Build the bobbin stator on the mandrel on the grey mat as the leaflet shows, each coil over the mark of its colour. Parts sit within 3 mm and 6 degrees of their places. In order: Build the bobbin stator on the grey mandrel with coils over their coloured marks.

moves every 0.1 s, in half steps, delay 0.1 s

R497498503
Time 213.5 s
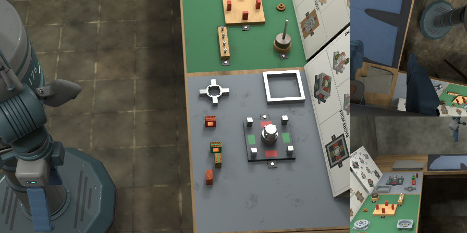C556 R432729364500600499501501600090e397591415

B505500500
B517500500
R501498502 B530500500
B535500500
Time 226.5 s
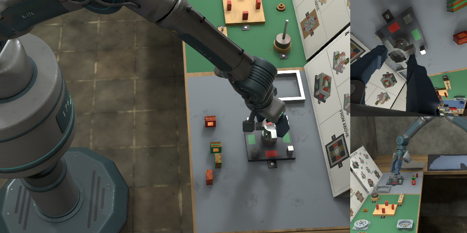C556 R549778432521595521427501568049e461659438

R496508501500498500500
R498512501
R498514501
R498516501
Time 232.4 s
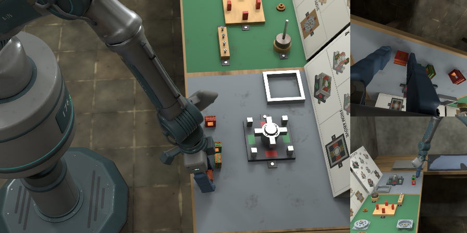C556 R512792402524597500497501600041e449650425

hold
hold
R497496503498500501460
hold
hold
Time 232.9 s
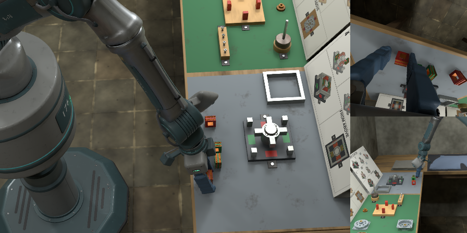C556 R512793402524597500497501600041e450650425

hold
hold
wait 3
R498488501
R498476501
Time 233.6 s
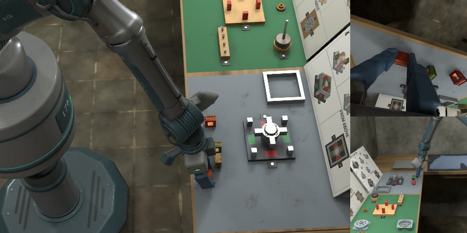C556 R512793402524597500497501600028e450650425

R504452507502502499500
R510434515502506499500
R524434524503518497500
R533450532503532497500
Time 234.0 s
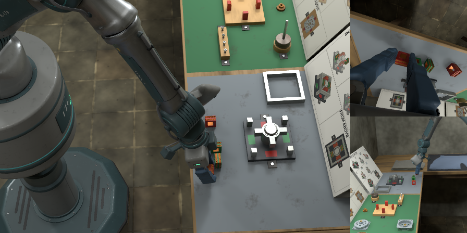C556 R513785403524597500499501600028e446645428

R537468537506540498500
R537474537505540496500
R536478535506538495500
R536478535506538495500
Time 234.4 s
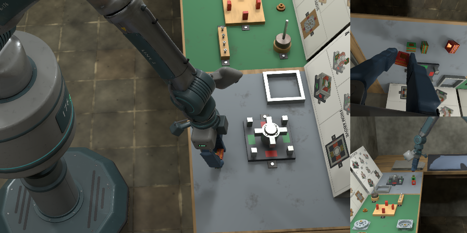C556 R520777410525597497523497597028e446642434

R536482538506540498500
R536484538506540498500
R536486538504540499500
R536488538504540499500
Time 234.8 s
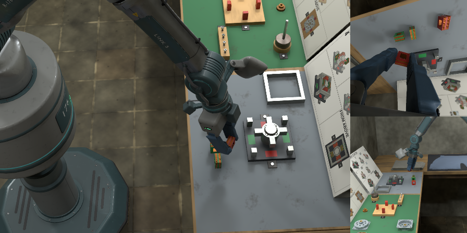C556 R528774417526596493551492585028e449643441

R536490538503540500500
R536490535503540500500
R536492535501540502500
R534494536501540502500
